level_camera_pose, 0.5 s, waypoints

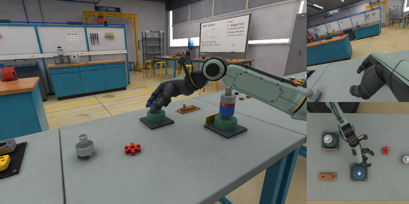R -15 215 602, -71 67 -20, -25 2 97, 29, tips 20 23 149, 20 91 151, 8 52 88, -14 48 80. Camera 336, -1 31 95, 100 4 0
R496554400429567480475502597029t500500500i500500500m500500500r500500500

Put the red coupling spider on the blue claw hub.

R493570375430571488483500599047t500488500i500511499m500501502
